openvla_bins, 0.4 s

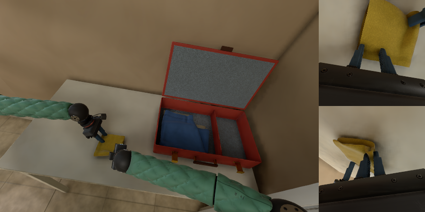R -231 250 760, -45 15 88, -10 97 -22, 10. L -315 177 812, 32 71 63, -3 67 -74, 35. Base. Camera 799, 12 -64 -76

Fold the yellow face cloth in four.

128 128 128 128 129 128 55 128 128 128 128 128 128 82 128 128 128
